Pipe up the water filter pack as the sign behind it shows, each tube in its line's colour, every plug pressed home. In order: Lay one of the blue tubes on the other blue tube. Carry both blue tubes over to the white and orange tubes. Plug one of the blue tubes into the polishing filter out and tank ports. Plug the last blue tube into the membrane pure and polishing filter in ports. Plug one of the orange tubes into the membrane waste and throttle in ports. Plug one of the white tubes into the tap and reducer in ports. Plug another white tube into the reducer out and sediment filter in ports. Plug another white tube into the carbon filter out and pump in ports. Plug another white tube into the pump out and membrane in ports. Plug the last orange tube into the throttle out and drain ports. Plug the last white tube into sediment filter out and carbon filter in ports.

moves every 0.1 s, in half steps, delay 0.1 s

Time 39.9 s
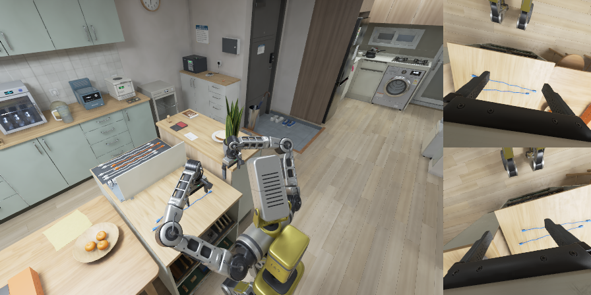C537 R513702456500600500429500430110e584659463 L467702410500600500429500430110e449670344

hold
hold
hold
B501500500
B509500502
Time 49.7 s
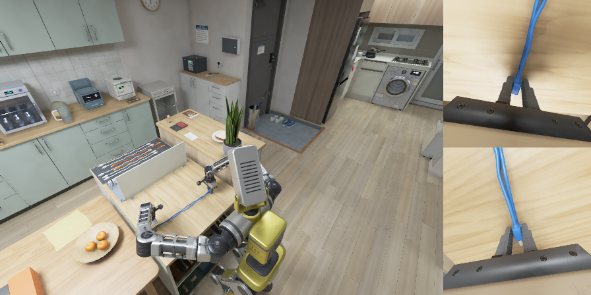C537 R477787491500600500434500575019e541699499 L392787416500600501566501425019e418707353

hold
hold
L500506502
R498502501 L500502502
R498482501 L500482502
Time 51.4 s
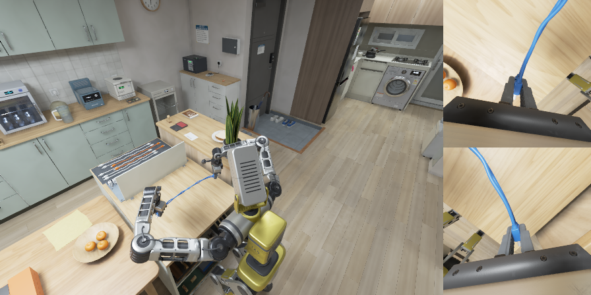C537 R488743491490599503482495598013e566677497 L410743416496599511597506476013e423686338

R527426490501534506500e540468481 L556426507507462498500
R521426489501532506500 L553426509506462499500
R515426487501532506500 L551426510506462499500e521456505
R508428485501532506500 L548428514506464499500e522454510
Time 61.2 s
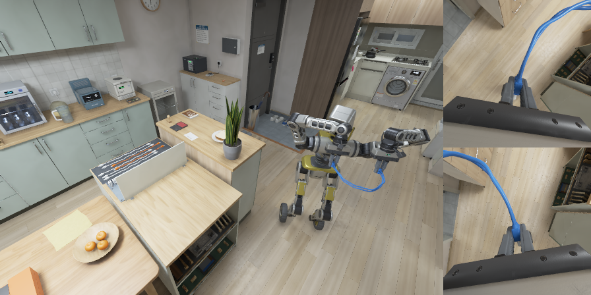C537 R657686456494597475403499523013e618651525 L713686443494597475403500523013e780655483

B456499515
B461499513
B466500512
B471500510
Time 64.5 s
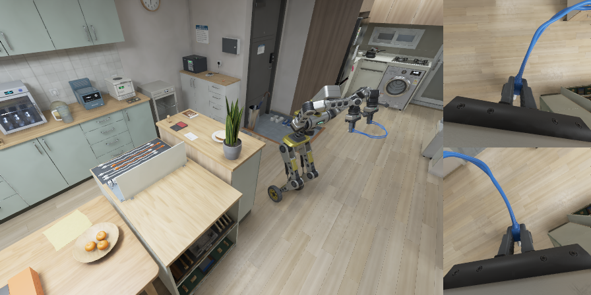C537 R730686542512597478414499449013e654651565 L780686572513596477414500450013e800655647

hold
hold
hold
hold
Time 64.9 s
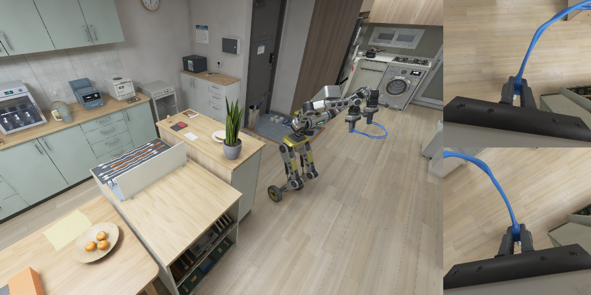C537 R730686541512597478414500450013e654651564 L779686571513597477414500450013e800655646

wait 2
B498500500
B494500501
B490500502
B487500503
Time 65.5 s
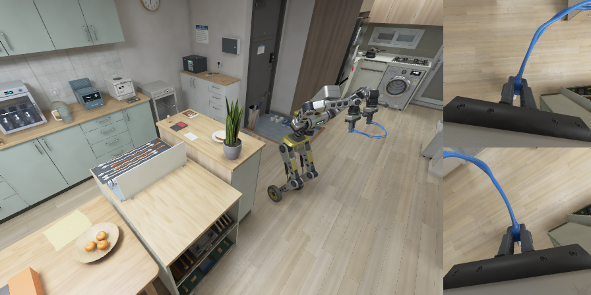C537 R729686542512597478414500449013e653651566 L779686572513597477414500450013e799655649

B483500504
B479500505
B476500505
B473500506
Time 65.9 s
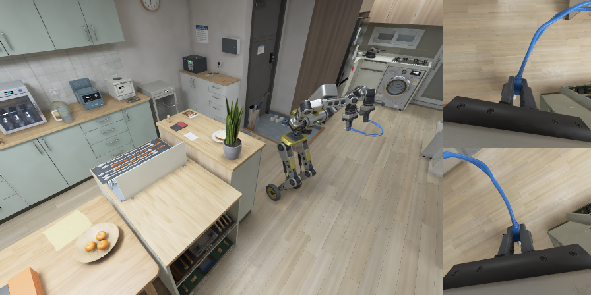C537 R727686550513597478414500448013e650651573 L776686580513597478414500449013e795655657

B469500507
B465499508
B462499508
B459500509
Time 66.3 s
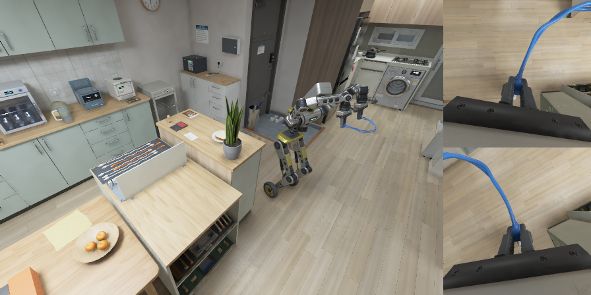C537 R721686562513597478415499447013e644651585 L770686594514597478415500447013e787655672

B457500510
B454500510
B450499511
B447499511
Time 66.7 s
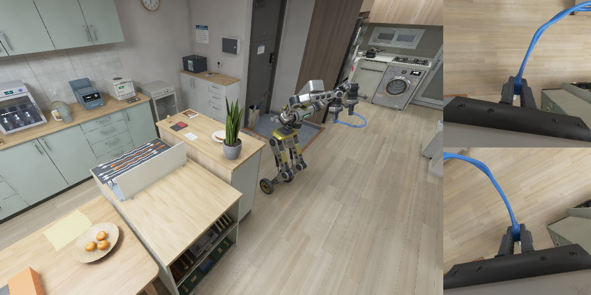C537 R714686580514597479417499444013e635651600 L762686612514597478417500444013e776655692

B445499512
B443500513
B440500514
B438499514
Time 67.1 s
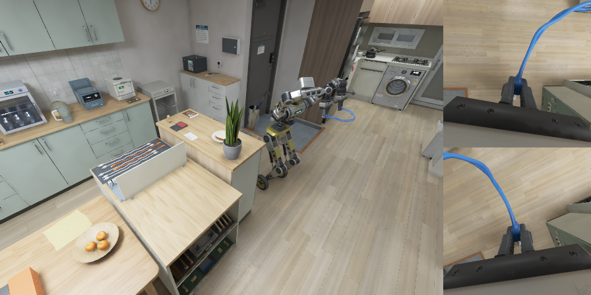C537 R704686601515597479419500441013e624651619 L750686636515597479419500441013e761655716

B436499514
B434499514
B432499515
B431499515
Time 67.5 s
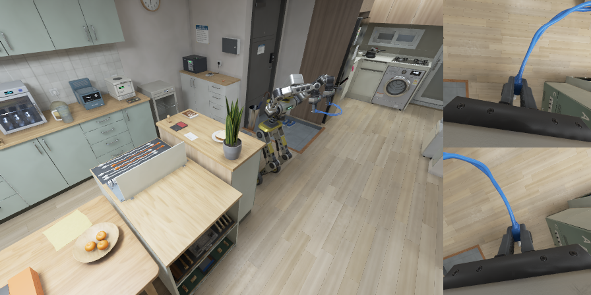C537 R691686625515597480422499438013e611651640 L736686662516597479422500438013e743655743

B429499515
B428499516
B427499516
B426499516
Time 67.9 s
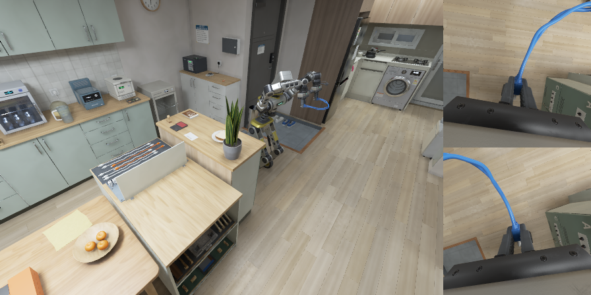C537 R675686651516597481425499434013e595651662 L718686690517597480425500434013e722655772

B425499517
B424499517
B424499517
B424499517
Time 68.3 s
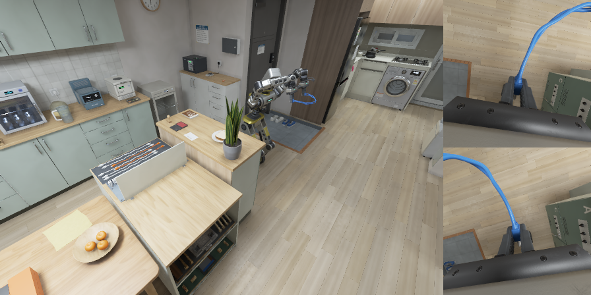C537 R658686678517597481428499430013e577651685 L699686719518597481428500430013e698655801

B424499517
B424499516
B424498516
B424498517
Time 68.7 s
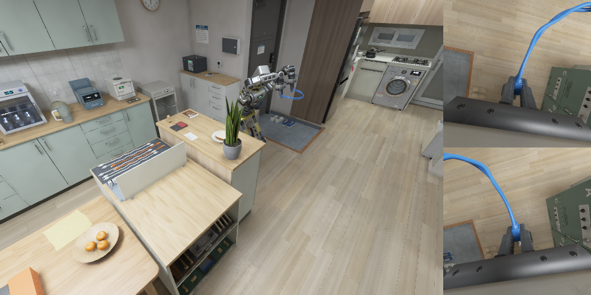C537 R639686704518597482432499427013e557651707 L678686747519597482432500427013e672655829

B425499517
B426499516
B427499516
B429499516
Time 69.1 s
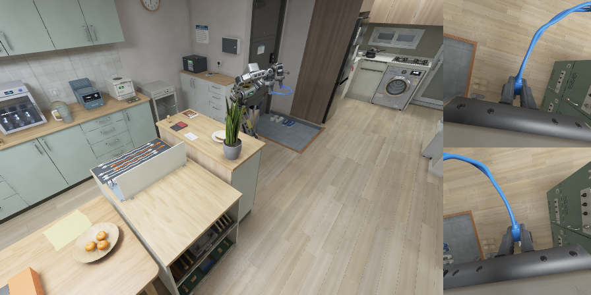C537 R619686729519597483436499423013e537651727 L656686773520597483436500423013e646655855

B430499516
B431499515
B433499514
B435499514
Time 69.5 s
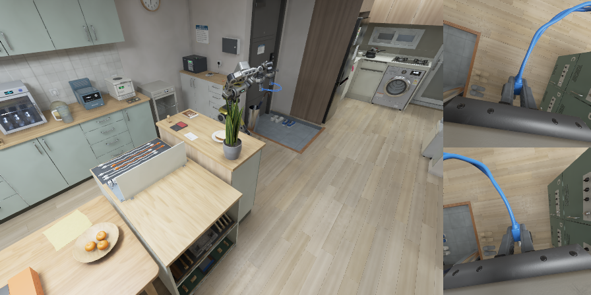C537 R599686751520597484440499420013e518651745 L634686797521597484439500420013e621655877

B437499514
B439500514
B441500513
B443499512
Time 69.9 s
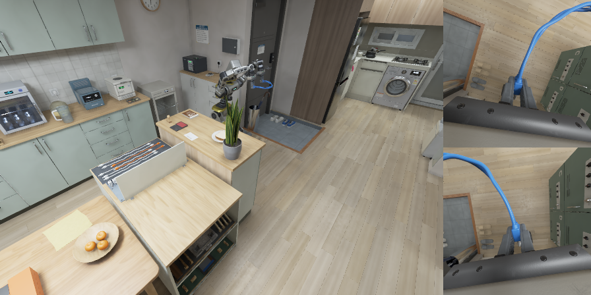C537 R581686770521597485443499418013e500651760 L613686818521597485443500418013e597655897

B446499512
B449499512
B452500511
B454500510
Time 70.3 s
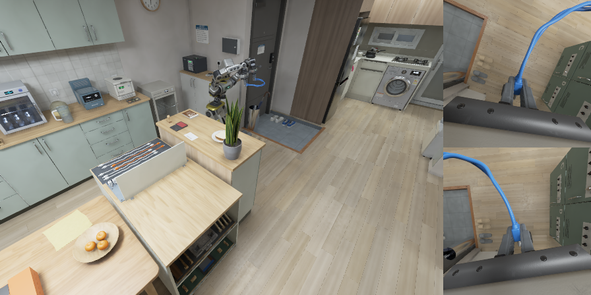C537 R564686785521597486446499416013e484651773 L595686834522597486446500416013e577655912

B457500509
B461499508
B464500508
B467500507
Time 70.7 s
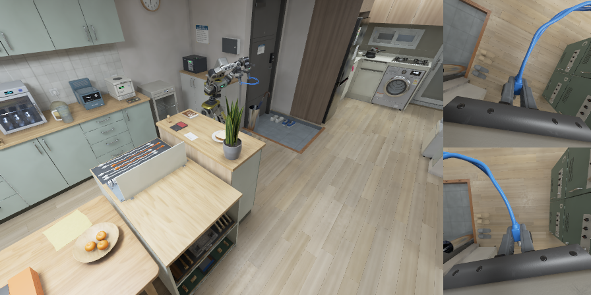C537 R551686797522597486448499414013e472651782 L580686847522597486448500415013e561655924

B470500507
B474500506
B478500505
B481500504
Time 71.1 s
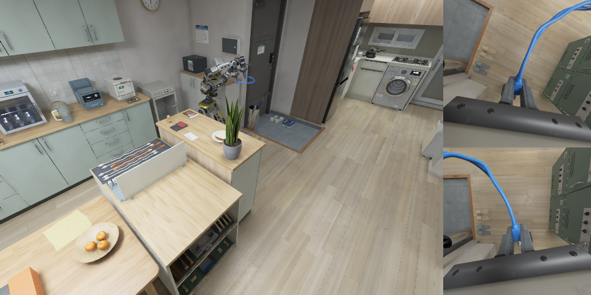C537 R542686805522597487450500413013e464651788 L570686855523597487450500414013e550655932

B485500503
B488500503
B492500502
B495500501
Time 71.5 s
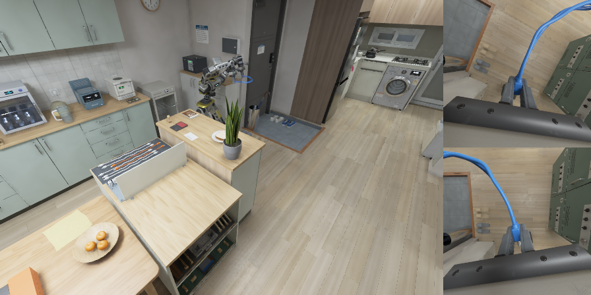C537 R537686808522597487451500413013e460651790 L565686859523597487451500413013e545655935

hold
hold
hold
B499500502
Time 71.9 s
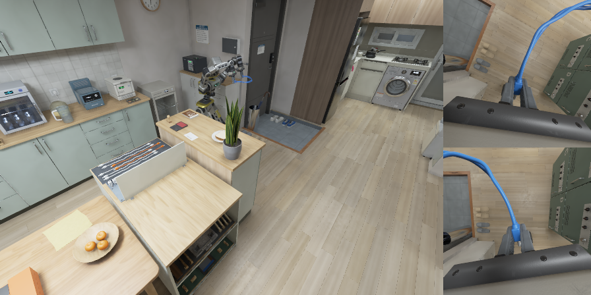C537 R537686809522597487451500413013e459651791 L565686860523597487451500413013e544655935

B496500507
B492500515
B487500524
B482499533
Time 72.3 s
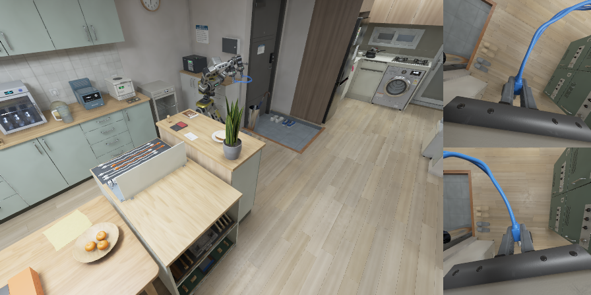C537 R537686812522597488454500411013e461651792 L563686864523597488453500412013e539655940

R500498502 B478499542
R500498502 L500498502 B475499549
B471499555
R500500502 L500500502 B468498561
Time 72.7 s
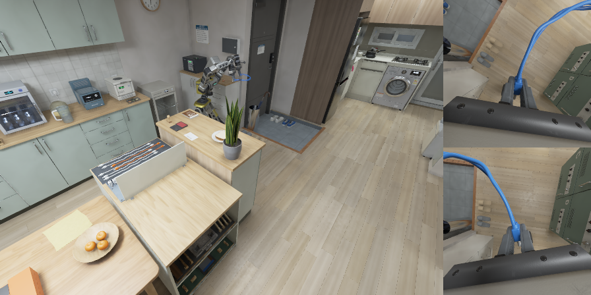C537 R537686828524597491466499406013e464651798 L556686882524597491465500406013e521655956

B465498567
L498500501 B463497572
B461497576
R500500500 B459497579
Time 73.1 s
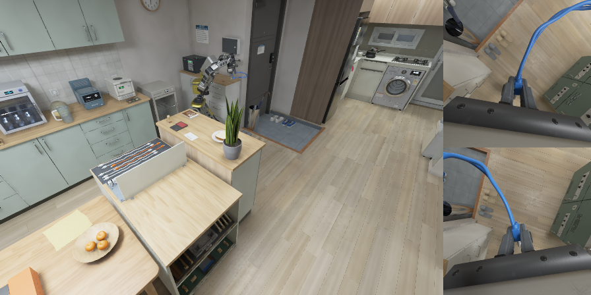C537 R533686851525597496486499401013e468651808 L541686909526597496486500401013e490655974

B458497581
B458497582
B458497582
R500500500 B458497581
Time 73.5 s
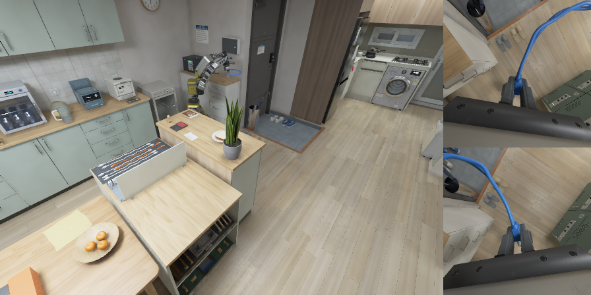C537 R522686878525597502510499401013e470651820 L515686935526597502510500401013e450655986

B459497579
B460497577
B462497573
B465497569
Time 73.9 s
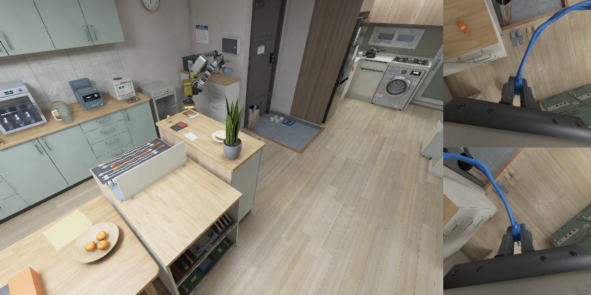C537 R506686900524597508534499406013e469651831 L485686954525597508534500406013e410655988

B468498563
B471499557
R500500498 B474499550
B477499543
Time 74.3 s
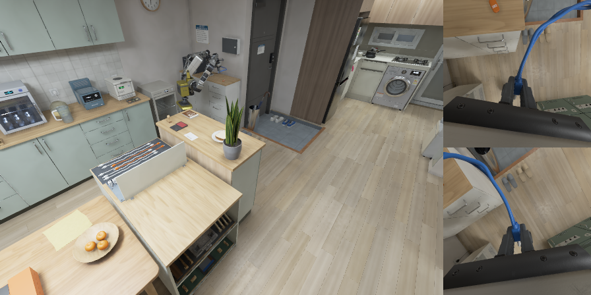C537 R490686914522597512551499414013e466651839 L459686963523597513550500414013e381655983

L502498499 B481499536
B486500528
R502500500 L502500499 B491500519
B495500509
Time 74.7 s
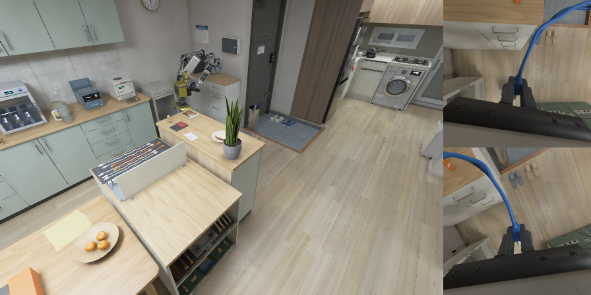C537 R480686920521597515559499419013e465651842 L445686966521596515559500419013e367655979

R502500499
L502500499
hold
R500500500
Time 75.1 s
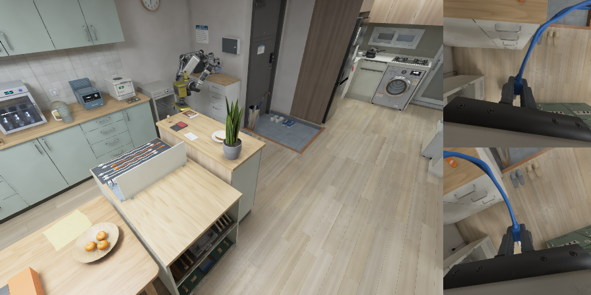C537 R479686920521597515560500420013e465651842 L444686966521597515560500420013e367655978

hold
L500500500
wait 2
B499500500
B496500501
B492500502
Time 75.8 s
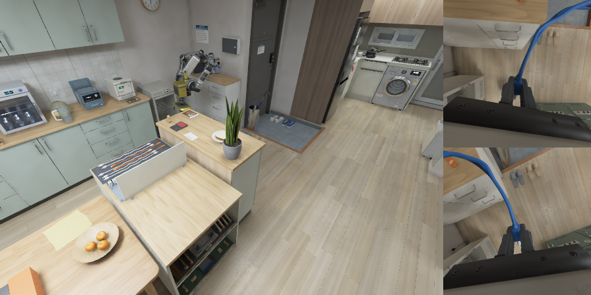C537 R479686920521597515560500420013e464651842 L444686966521597515560500420013e366655978

B487500503
B482500504
B477500504
B473500505
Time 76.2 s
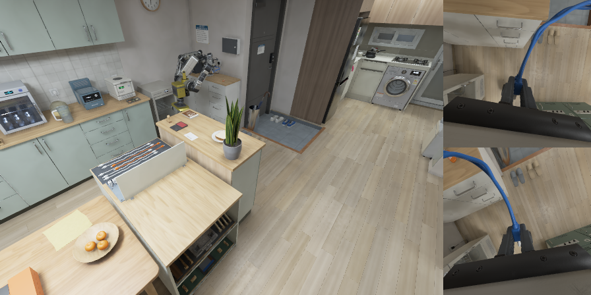C537 R472686916520597515561500421013e459651838 L437686962521597516561500420013e359655973

B469500506
B465500508
B461499508
B457499509
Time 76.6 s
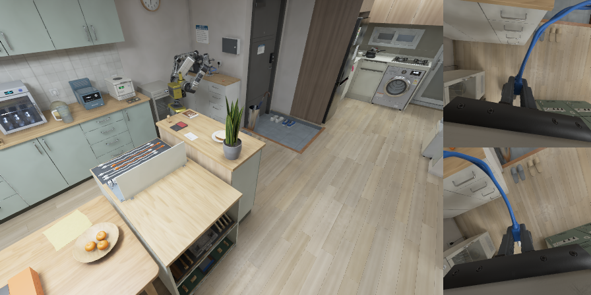C537 R460686909520597515562499422013e448651831 L423686954521597516562500422013e345655964

B453500510
B450500511
B447499511
B444499511
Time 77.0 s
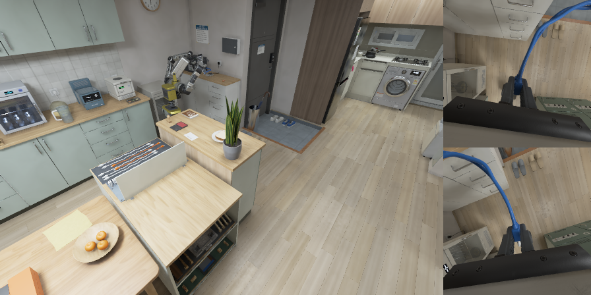C537 R441686899520597516565499424013e432651820 L403686943520597517565500424013e326655950

B440500512
B438500513
B435499514
B433499514
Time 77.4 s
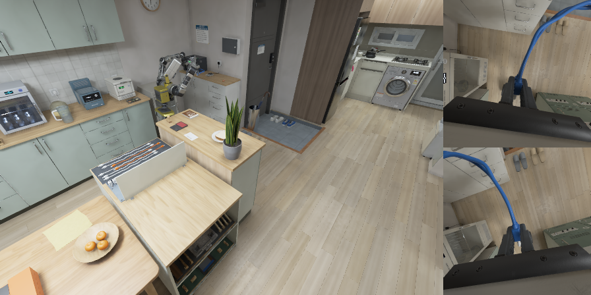C537 R419686885519597517568499426013e413651806 L380686927519597517568500426013e302655931

B431499514
B430499514
B428499515
B427499516
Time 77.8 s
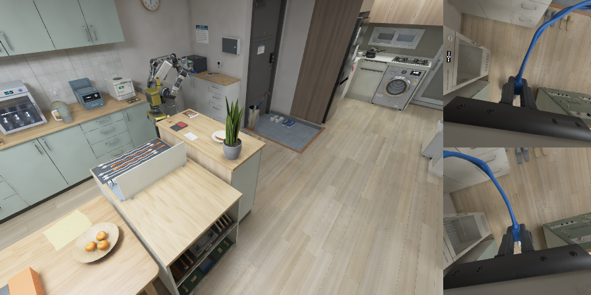C537 R395686868518597518571499429013e392651788 L354686908519597518571500429013e275655909

B426499516
B425499515
B424499515
B424499516
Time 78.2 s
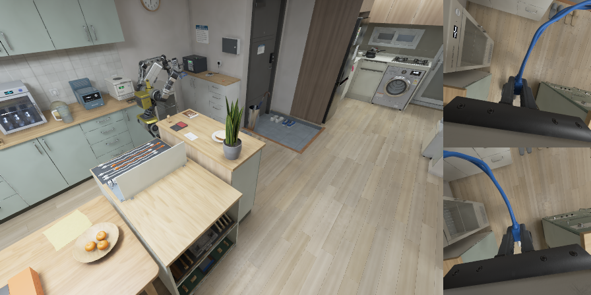C537 R370686848517597518574499433013e371651769 L326686887518597519574500433013e248655884

B425499516
B426499515
B426499515
B427499515
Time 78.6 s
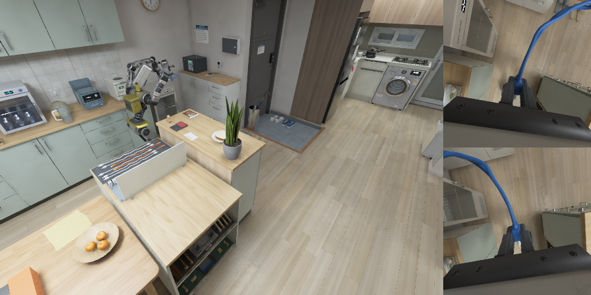C537 R346686828517597519577499436013e350651749 L300686864517597520577500436013e222655857

B428499515
B430499515
B432499515
B434499514
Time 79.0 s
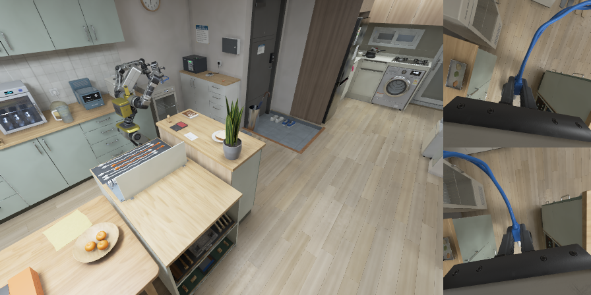C537 R324686807516597520580499440013e332651729 L277686842516597521580500440013e199655831

B436499513
B439499512
B442499512
B444499512
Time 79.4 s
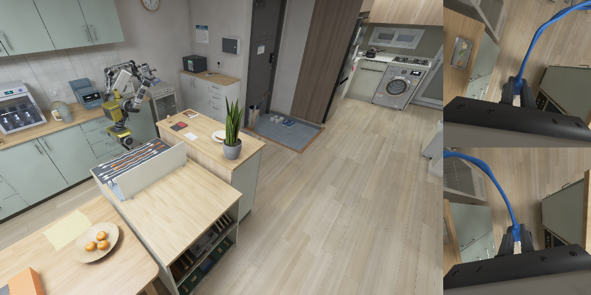C537 R305686789515597521582499443013e317651710 L257686821515597521582500443013e180655808

B447500511
B451500510
B455500509
B459499509
